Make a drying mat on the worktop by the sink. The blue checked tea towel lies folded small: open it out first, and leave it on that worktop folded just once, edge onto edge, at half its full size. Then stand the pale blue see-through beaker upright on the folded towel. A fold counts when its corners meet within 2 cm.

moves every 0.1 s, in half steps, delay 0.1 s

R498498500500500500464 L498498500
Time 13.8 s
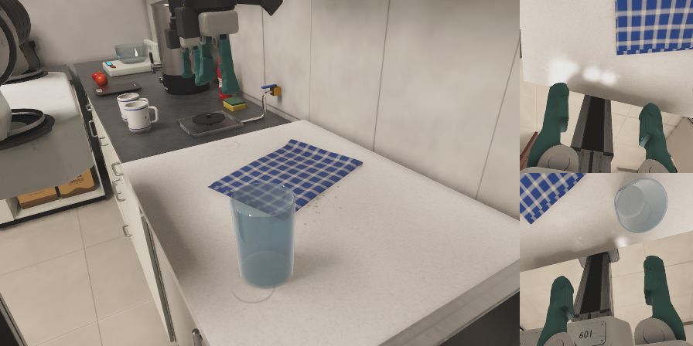C527 R483533382500600500548500412072e420442356 L462546449500600500548500412072e399447438

R505508495500492500500
R516522489500478500500
R532540482500462500500
R545552476500448498500
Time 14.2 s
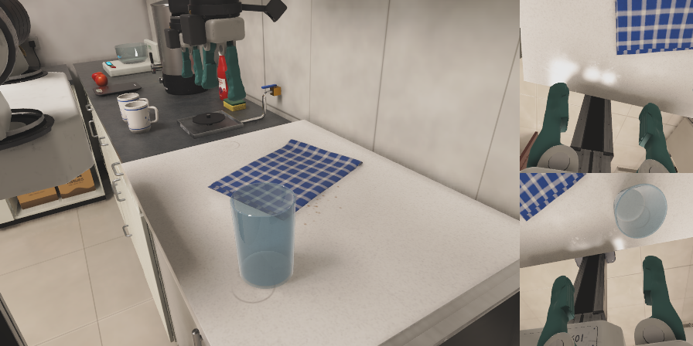C527 R485536381499600500556501417062e423442357 L462545449500600500548500412072e400447438

R552562471500438498500
R555566467500434498500
R557570466500434498500
R557570466500432498500
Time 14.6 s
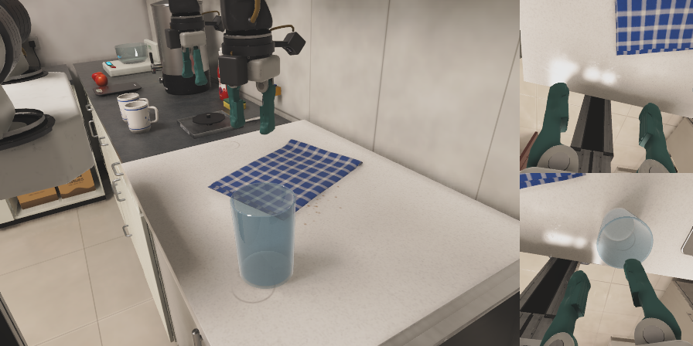C527 R496549375499600500585501447036e436445362 L462545449500600500548500412072e400447438

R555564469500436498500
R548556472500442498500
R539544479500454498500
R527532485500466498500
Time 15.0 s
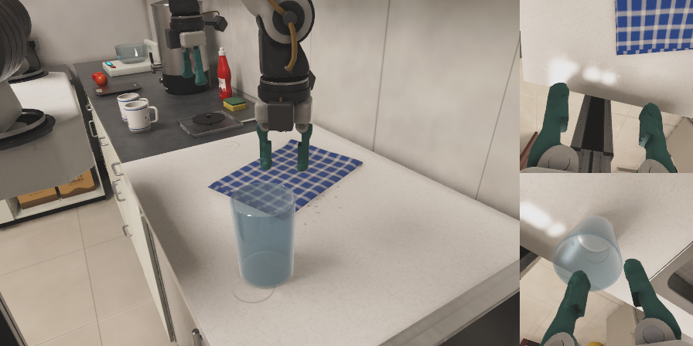C527 R507561370499600500599501486036e452452364 L462545449500600500548500412072e399447438

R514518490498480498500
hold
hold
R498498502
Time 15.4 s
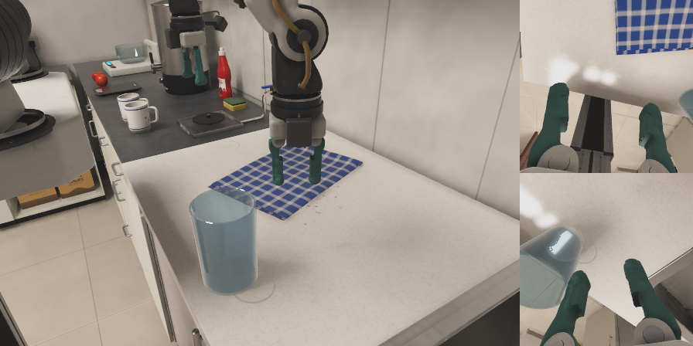C527 R510565368500600500600500498036e457455363 L462545449500600500548500412072e399447438

hold
R499502506500498500504 L501504496500500498460
R498510522500488500500 L511522484505496495460
R498522542500474500500 L522542470510490492460
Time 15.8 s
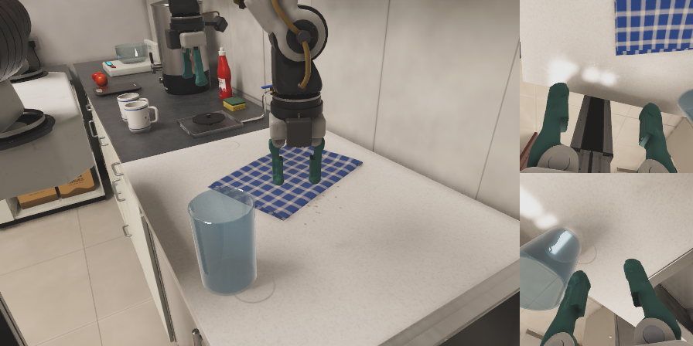C527 R510565369500600500600500499036e457455363 L462546448500600500549500413072e400447438

R500536565500460500500 L535566452513484486500
R503544580502450498500 L546580441515482483460
R502548590502446498500 L551590434518482479460
R501550592500444500500 L552592430519480477468
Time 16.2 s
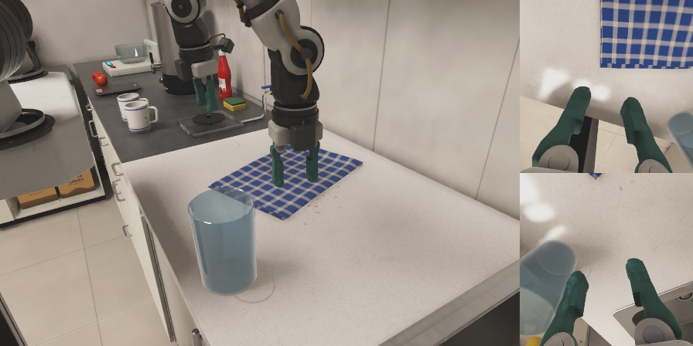C527 R511573382500600500596500527040e462460367 L470560439508599510558504418032e409451434

R499552593500444500500 L552592428517480475500
R499550593500444498500 L551590432517480475500
R500546586500448498500 L546584437515482476500
R501538573500456498500 L540572447512486478500
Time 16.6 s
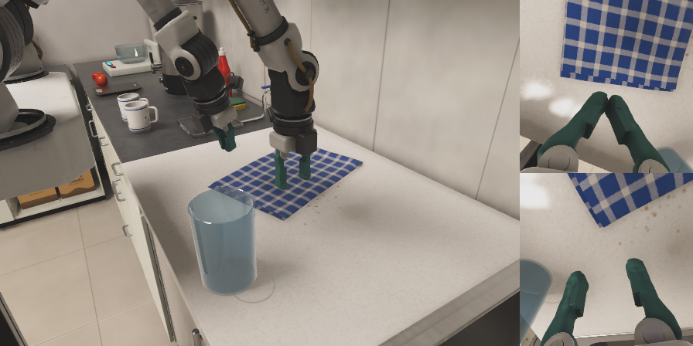C527 R511584400500600500579501562040e468469375 L481579425520595524569504428000e422464417

R500528555502466500500 L530554459509490483500
R499518540502476498500 L520536471506492487500
R498508520 L509516485
hold
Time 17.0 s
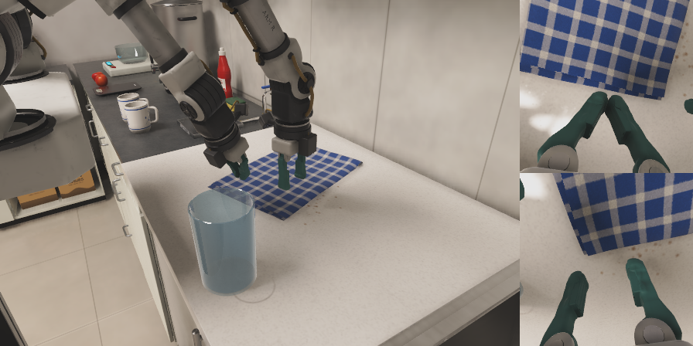C527 R512590410500600500563500577040e471477381 L487589418527591531574501433000e425478401

R498498502500500500500
hold
R498498500
hold
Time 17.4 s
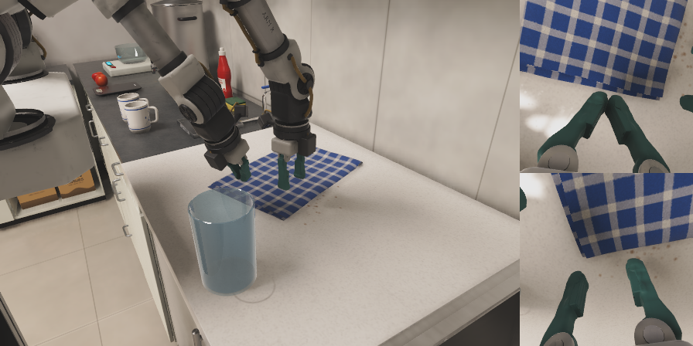C527 R512590411500600500563500578040e471477381 L487589417528591531574500433000e425479400

hold
L496498501
R494496501 L493498503
hold
R496496501
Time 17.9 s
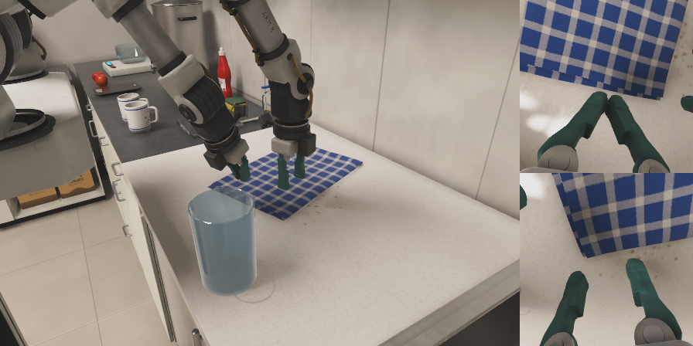C527 R512590411500600500563500578040e471477381 L487589418528591531574500433000e425479400

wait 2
R498500500 L500500502500500498500
R496518499 L503516507505500497500
R496538499 L508538512507500493500
R498554500 L510554512508500491500
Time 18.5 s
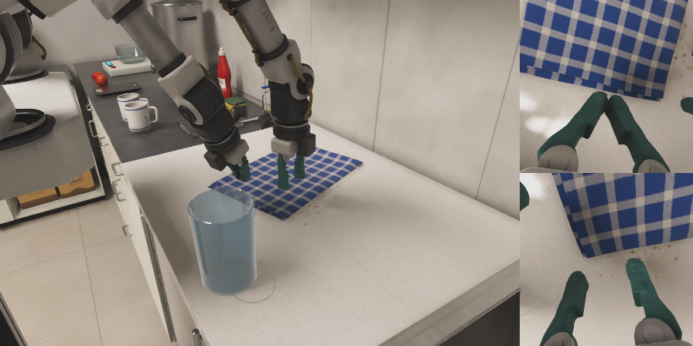C527 R512591411500600500563500578040e471478381 L487590418529590532574500433000e425481399

R498556500 L510560512508500491500
R498548500 L505552507
R496532499 L499538504503500496500
R496516501 L498520502
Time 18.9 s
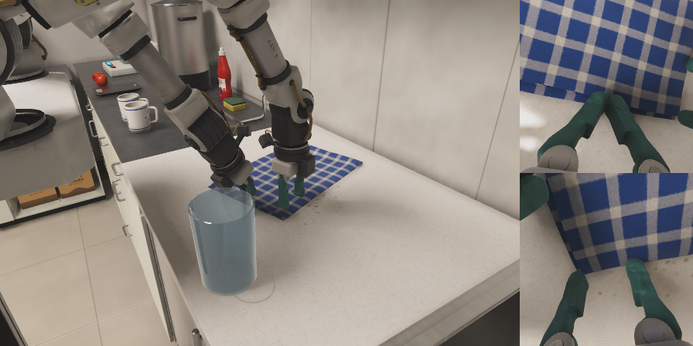C527 R512602410499600500563501578040e474486383 L490602420533587537574501433000e427493394

R496504501
hold
hold
R498500500 L498500500
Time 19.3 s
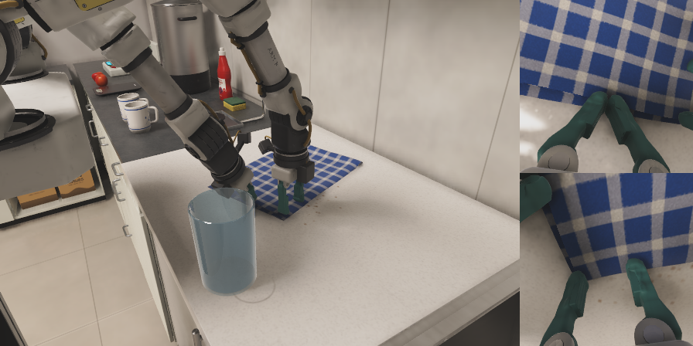C527 R512604410500600500563500578040e475487384 L490604420533587537574500433000e427496393

R498504500 L498504500
R498506502 L496508501
R498508502 L496508501
R498508502 L498508502
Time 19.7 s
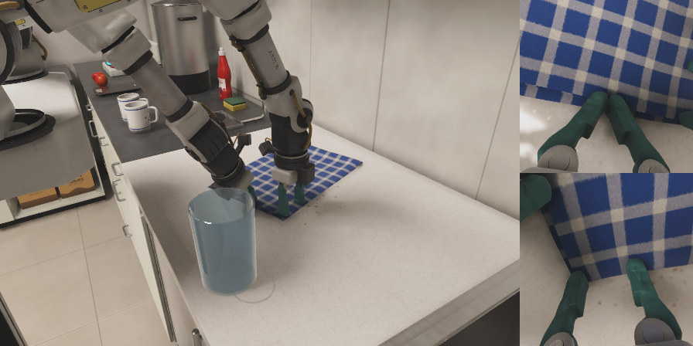C527 R512605410500600500563500578040e475488384 L490606420533587537574500433000e427496393

R498508500 L498508500
R498496500 L498498502
hold
hold
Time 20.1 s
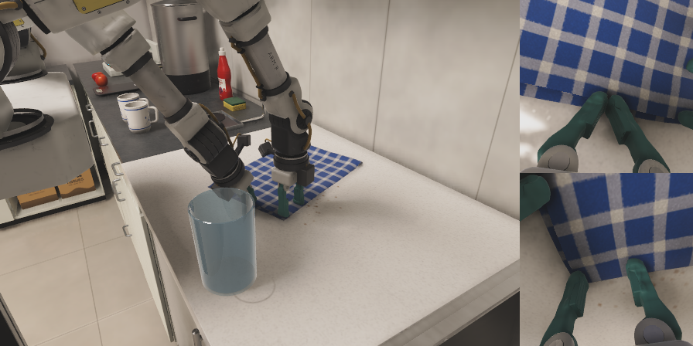C527 R512605410500600500563500578040e475489384 L490606420534587537574500433000e427497393

R498498502
hold
hold
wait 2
Le509492516
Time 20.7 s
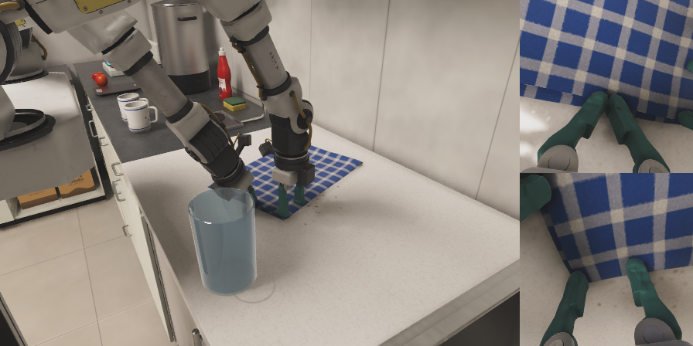C527 R512605410500600500563500578040e475489384 L490606420533587537574500433000e427497393

Le514490523
Le516490525
Le514490525
R496502499 L496500499
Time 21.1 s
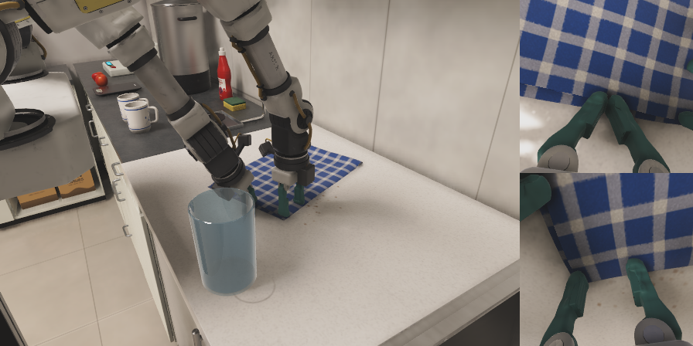C527 R512605410500600500563500578040e475489384 L490606420533587537574500433000e429495396

R494504501 L494502501
R486502501 L487502502
R477502502 L477502502
R465502502 L465502504
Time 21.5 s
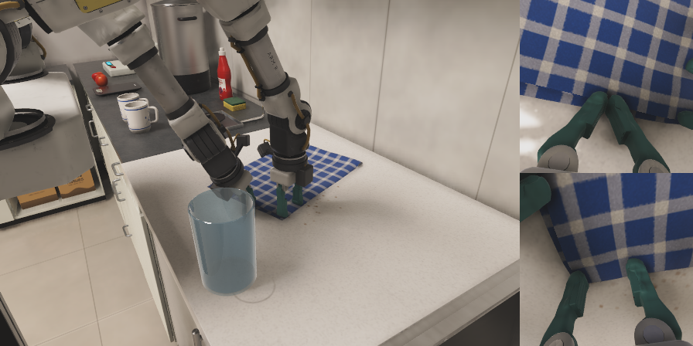C527 R510606410500600500563500578040e475489384 L489606420534586537574500433000e430494397

R457502502 L457502504
R455502504 L457502504
R461502503 L463502503
R478502500 L477502504
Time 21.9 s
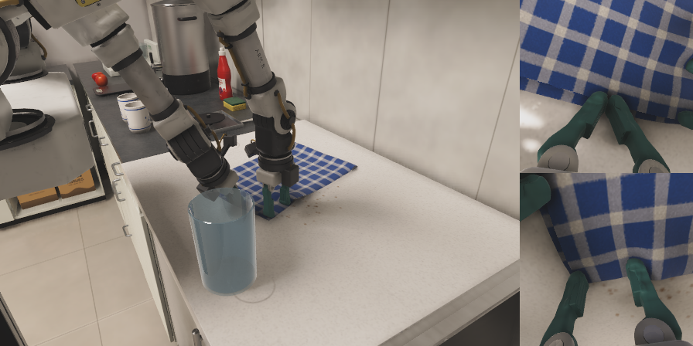C527 R503606411500600500563500578040e473486386 L481606421534586537574500433000e426493393

R494502497
R509502494500498500500
R516502489500496500500
R519502487500494498500
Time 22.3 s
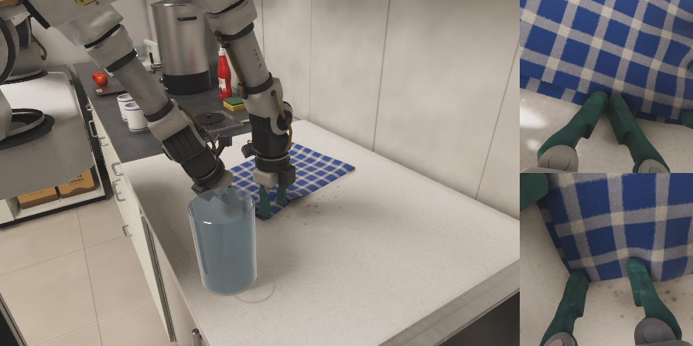C527 R503606410500600500562500578040e473485386 L480606421534587537574500433000e425493391

R519502487500494498500
R516502489
R512502490500496500500
R505502495
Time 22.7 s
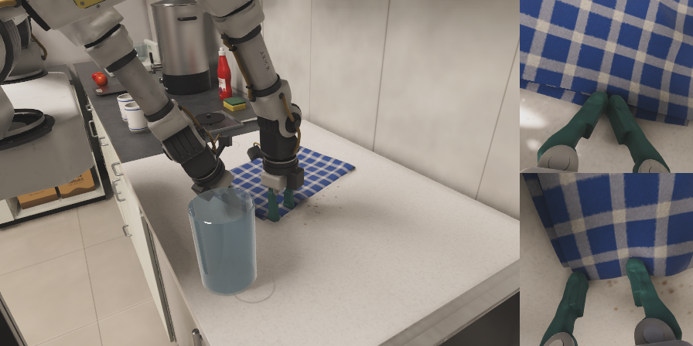C527 R507606408500600500560500580040e475486384 L480606421534587537574500433000e425493391

hold
hold
R498502500500500500491
R498504498500500500490
R496504497500500500490
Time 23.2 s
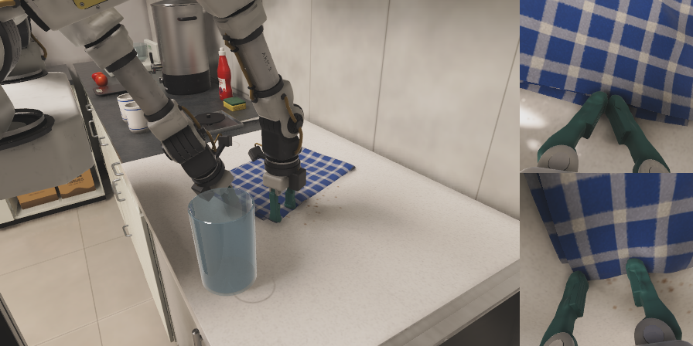C527 R507606407499600500559500581040e475487383 L480606421534587537574500433000e425493391

hold
R494504497
R494504497498500498490
R494504497498500500490
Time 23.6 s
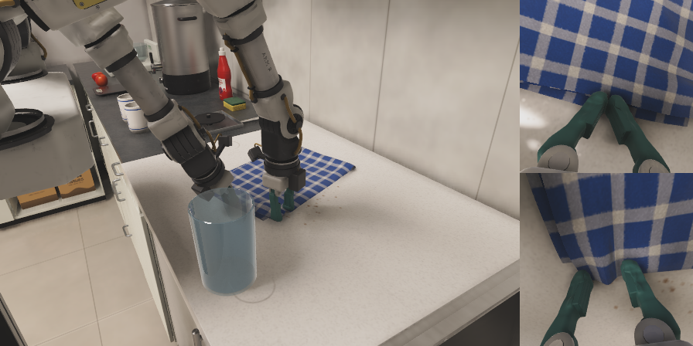C527 R507606407500600501559500581030e475487382 L480606421534587537574500433000e425493391

R493504497498500500490
R493504497
R493504497500500500490
R494504497500500500490
